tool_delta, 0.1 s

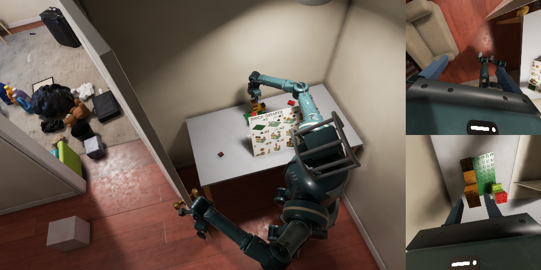R 153 1444 1238, 1 100 -1, 33 -1 -94, 47. L -145 1133 311, 0 100 0, 32 0 95, 110. Base. Camera 1625, -12 82 55, 99 14 0

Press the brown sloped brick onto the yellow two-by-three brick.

R457509487500500512500 L500500500 B500500500
